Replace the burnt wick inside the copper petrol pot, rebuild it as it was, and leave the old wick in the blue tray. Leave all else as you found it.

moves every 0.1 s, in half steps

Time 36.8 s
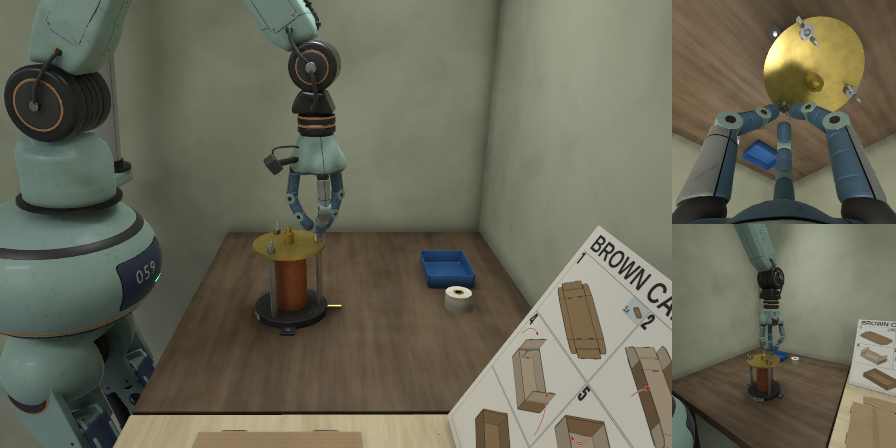C520 R491579455500600500476500597015t500485646i514507647m487508647e435449462

hold
R500500500500500500500
hold
R500502500
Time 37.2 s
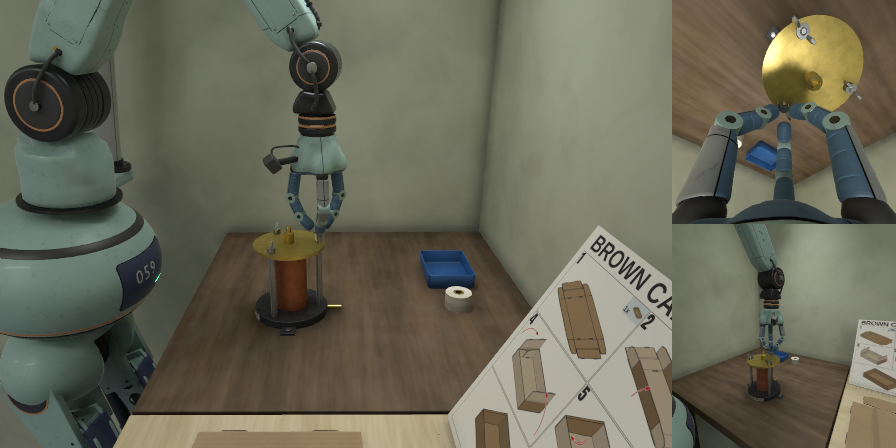C520 R491579455500600500480500598015t500485646i514507647m487508647e436449462

R500514500500498500500
R500524500500496500500
R500524500
R498520500500492500500t500499500
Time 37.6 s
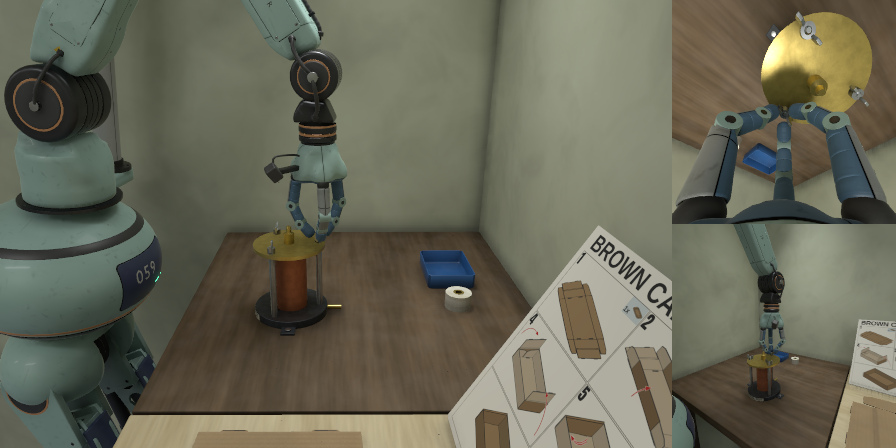C520 R491583455500600500478500598015t500485646i514507647m487508647e438451461

R498512500500452500500
R500504500500410500500
R500500500500392500500
R498500502500396500500
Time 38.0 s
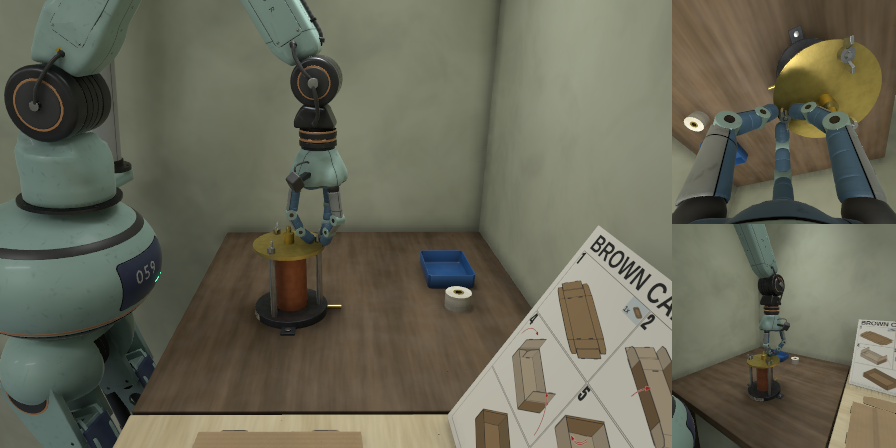C520 R491584455500600500437500578016t500484646i514507647m485506647e439452461

R498500500500434500500m502503500
R500500500t500501500m501501500
hold
hold
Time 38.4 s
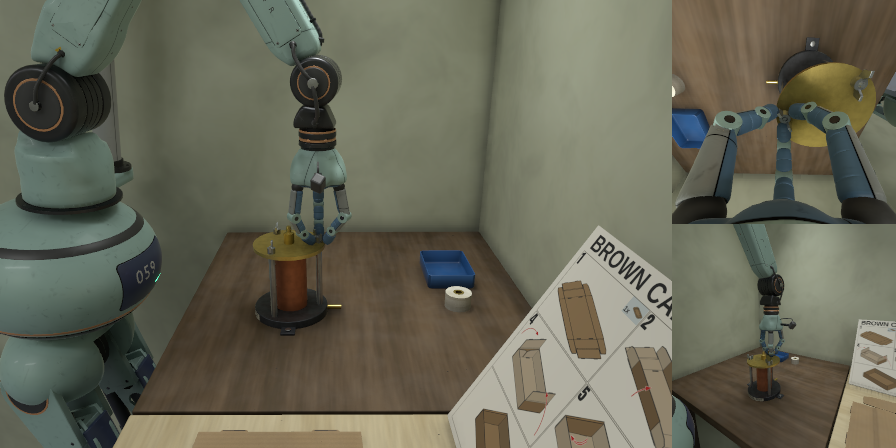C520 R491584455500600500412500547015t500484646i514507647m487508647e439452461

Ri498500499m501500499
Rt500503499i495498498m505497498
R500498500
R500492500
